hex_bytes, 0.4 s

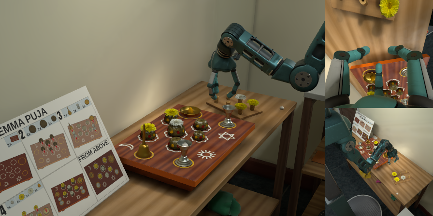R 224 648 1644, 0 100 -1, 30 -1 -95, 49, tips 0 -33 153, 28 16 152, -28 16 152. Base. Camera 763, 1 40 92, 100 -3 0

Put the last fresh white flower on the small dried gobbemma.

BA851C8B28027FD873AA8800800800800800800800800800800800800
